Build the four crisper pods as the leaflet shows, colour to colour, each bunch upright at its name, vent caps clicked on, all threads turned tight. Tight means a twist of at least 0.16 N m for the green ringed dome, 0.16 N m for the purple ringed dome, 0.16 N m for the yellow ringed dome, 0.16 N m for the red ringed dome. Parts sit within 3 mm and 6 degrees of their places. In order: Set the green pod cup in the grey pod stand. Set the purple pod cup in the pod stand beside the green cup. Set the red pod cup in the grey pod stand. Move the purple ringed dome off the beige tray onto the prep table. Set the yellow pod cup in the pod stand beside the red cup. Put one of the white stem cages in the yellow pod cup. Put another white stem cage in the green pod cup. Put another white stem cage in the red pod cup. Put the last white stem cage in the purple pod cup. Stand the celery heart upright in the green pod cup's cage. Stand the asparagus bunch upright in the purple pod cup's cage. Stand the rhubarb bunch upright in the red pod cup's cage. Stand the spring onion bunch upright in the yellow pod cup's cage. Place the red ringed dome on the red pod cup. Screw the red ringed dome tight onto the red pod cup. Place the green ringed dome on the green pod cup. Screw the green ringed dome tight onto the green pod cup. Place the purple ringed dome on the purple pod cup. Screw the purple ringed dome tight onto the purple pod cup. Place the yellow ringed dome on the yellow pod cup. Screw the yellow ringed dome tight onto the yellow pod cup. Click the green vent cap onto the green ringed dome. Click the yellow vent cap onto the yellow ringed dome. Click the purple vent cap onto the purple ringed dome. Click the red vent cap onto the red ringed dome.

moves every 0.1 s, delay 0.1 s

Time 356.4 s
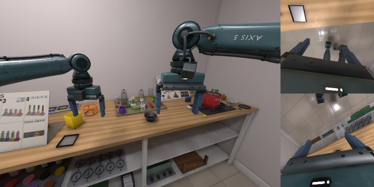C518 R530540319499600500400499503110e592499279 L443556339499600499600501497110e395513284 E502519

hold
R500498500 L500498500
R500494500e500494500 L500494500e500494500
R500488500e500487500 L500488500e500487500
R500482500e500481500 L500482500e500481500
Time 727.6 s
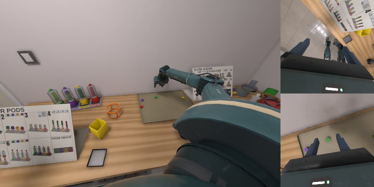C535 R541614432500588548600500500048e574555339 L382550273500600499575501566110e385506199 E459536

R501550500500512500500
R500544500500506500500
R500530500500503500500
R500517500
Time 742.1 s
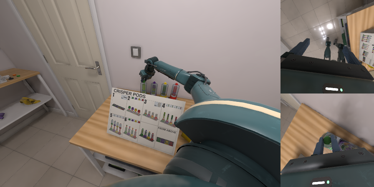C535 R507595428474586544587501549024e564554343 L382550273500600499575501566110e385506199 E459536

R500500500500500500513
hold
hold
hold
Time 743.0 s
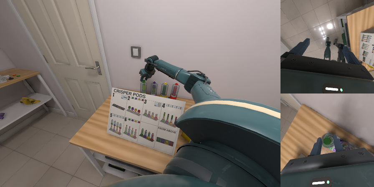C535 R507590428475586544587500549037e563553343 L382550273500600499575501566110e385506199 E459536

R500487500
R500496500
hold
hold
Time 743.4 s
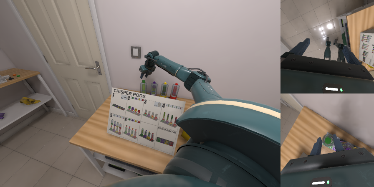C535 R507586428475586544587500549037e563551343 L382550273500600499575501566110e385506199 E459536

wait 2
B498498500
B494496499
B489492498
B484489497
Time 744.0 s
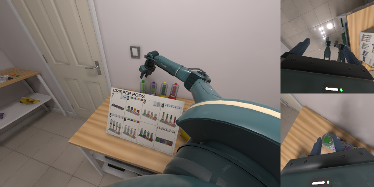C535 R507586428475586544587500549037e562551344 L382550273500600499575501566110e384506199 E459536

B480486496
B476483495
B472480495
B468477494
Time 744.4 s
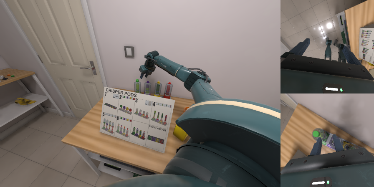C535 R507586428475586544587500549037e561551344 L382550273500600499575501566110e383506199 E459536

B464474493
B461472493
B458470492
B455468491
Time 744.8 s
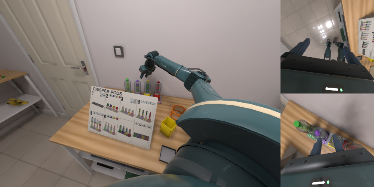C535 R507586428475586544587500549037e563551343 L382550273500600499575501566110e385506199 E459536

B453467491
B450465491
B449463491
B447462490
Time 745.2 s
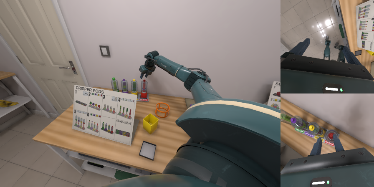C535 R507586428475586544587500549037e563551343 L382550273500600499575501566110e385506199 E459536

B446462490
B445462490
B445461490
B445461489
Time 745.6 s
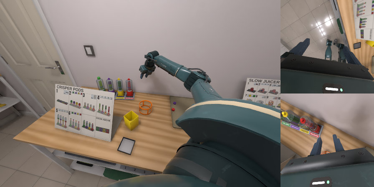C535 R507586428475586544587500549037e563551343 L382550273500600499575501566110e385506199 E459536

B446462489
B447462490
B448463490
B449464491
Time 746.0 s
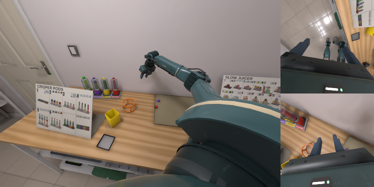C535 R507586428475586544587500549037e563551343 L382550273500600499575501566110e385506199 E459536

B451465491
B453467491
B456469491
B459471492
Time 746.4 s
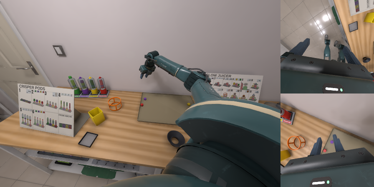C535 R507586428475586544587501549037e563552343 L382550273500600499575501566110e384506199 E459536

B462473493
B465475494
B469478494
B474481495
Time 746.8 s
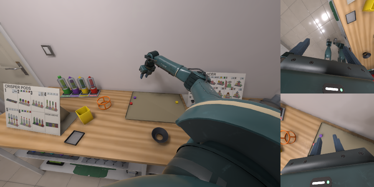C535 R506586428475586544587501549037e561552344 L382550273500600499575501566110e383506199 E459536

B478484496
B481487497
B486490497
B490493498
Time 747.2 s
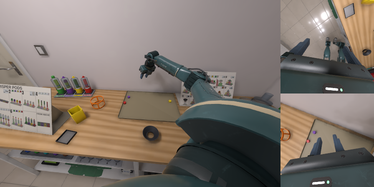C535 R506586428475586544587501549037e562552344 L382550273500600499575501566110e384506199 E459536

B495496499
hold
hold
hold
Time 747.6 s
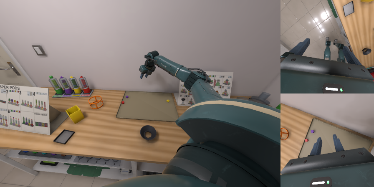C535 R507586428475586544587500549037e563551343 L382550273500600499575501566110e385506199 E459536

hold
hold
R506495499500502500500
R514492497499504499500
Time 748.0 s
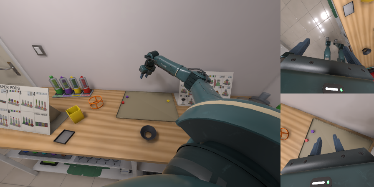C535 R507585427476586544588500548037e564551343 L382550273500600499575501566110e385506199 E459536

R531502494498509498500
R546517491496513498507
R555529490495516498500
R555534490495516499500
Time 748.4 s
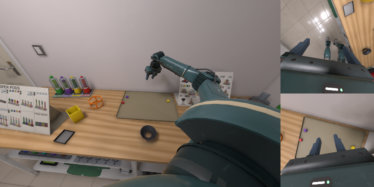C535 R525591424486589543595500532044e575551339 L382550273500600499575501566110e384506199 E459536

R553537489495516499500
R552539489496515499500
R550541489496515499500
R547543490496514500500
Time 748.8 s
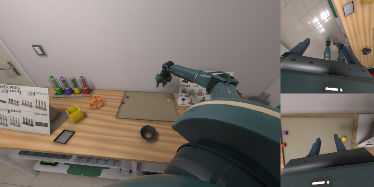C535 R547608420497592539600500509044e585550332 L382550273500600499575501566110e385506199 E459536

R543547491496513500500
R538549492496511500500
R525545494497507500500
R513537496499504500500
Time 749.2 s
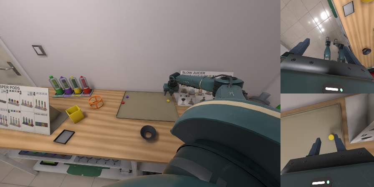C535 R563628416502594534600501493044e587553331 L382550273500600499575501566110e384506199 E459536

R505523498
R501510500
hold
hold
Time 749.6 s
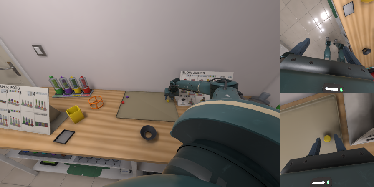C535 R564634416503594534600500491044e586555331 L382550273500600499575501566110e385506199 E459536

hold
hold
R500500500
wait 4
R499500500
hold
hold
hold
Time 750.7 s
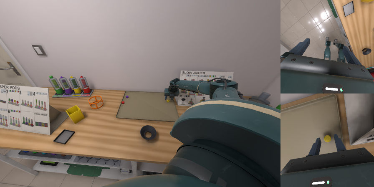C535 R564634416503594534600500491044e586555331 L382550273500600499575501566110e385506199 E459536

R499506500
R499512500
R499515500
R500514500
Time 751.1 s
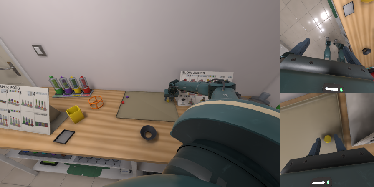C535 R564638416503594534600500491044e584557332 L382550273500600499575501566110e385506199 E459536

R500508500
hold
R500501500
R500501500500500499486
hold
